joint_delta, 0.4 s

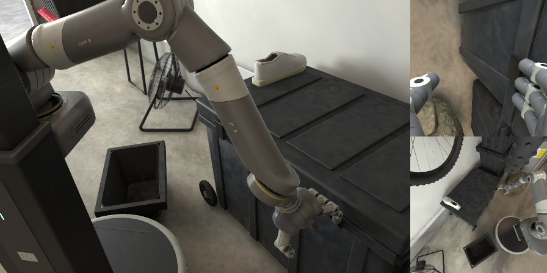R joints 92 66 -10 87 -94 -35 70, 53 -663 541, 32 -32 -89, 63 -63 45, 117, tips 0 -73 176, 30 68 178, 0 68 179, -30 69 178. Torso joints 611. Camera -567 -595 1273, 79 23 -57, 20 -97 -10

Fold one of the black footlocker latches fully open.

R483507485491480500537497t500501500i500498500m500498501r500502500
